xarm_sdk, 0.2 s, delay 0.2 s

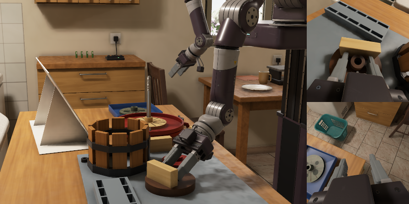R 248 -457 163, 40 -56 -72, -82 -58 0, 54. L 511 422 50, 73 38 -57, 46 -89 0, 46. Base. Camera 782 1371 465, -22 -95 -23, -97 23 1
right.set_servo_cartesian([247.8, -456.5, 163.3, 179.6, -43.5, -54.4])
right.set_gripper_position(492)
left.set_servo_cartesian([511.1, 421.8, 50.4, -179.8, -55.2, 27.1])
left.set_gripper_position(417)
base.move(0.0, 0.0, 0.0)

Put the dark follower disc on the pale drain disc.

right.set_servo_cartesian([248.1, -456.4, 163.2, 179.6, -43.5, -54.4])
left.set_servo_cartesian([510.8, 421.5, 50.0, -179.6, -55.1, 26.7])
left.set_gripper_position(55)
